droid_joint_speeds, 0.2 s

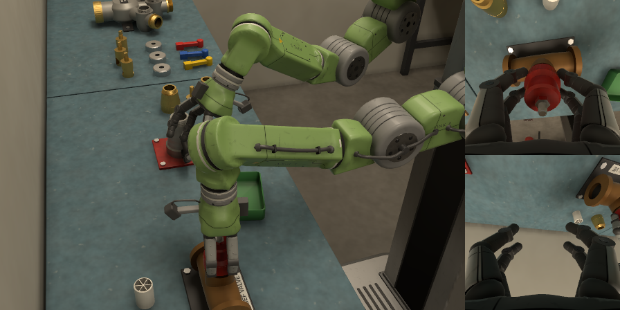R joints -19 -11 65 68 141 107 64, 606 -42 212, 56 10 -82, -18 98 0, 75, tips 18 -45 146, 18 45 146, -18 45 146, -18 -45 146. L joints 0 19 52 33 132 132 -151, 612 197 131, 0 0 -100, -21 -98 0, 46, tips 18 31 147, 18 -31 147, -18 -30 147, -18 30 147. Torso joints 733. Base. Camera 807 832 869, -26 -75 -61, -95 32 1

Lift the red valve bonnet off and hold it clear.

[0.00, 0.00, 0.00, 0.00, 0.00, 0.00, 0.00, 0.41, 0.000, 0.000, 0.000, 0.000, 0.000, 0.000, 0.000, 0.000, 0.000, 0.000, 0.000, 0.000, 0.00, -0.04, 0.02, 0.05, 0.03, -0.02, -0.01, 0.78, 0.000, -0.059, -0.019, 0.000, 0.113, -0.038, 0.000, 0.087, -0.034, 0.000, -0.091, -0.034, 0.000, 0.000, 0.000, 0.00]
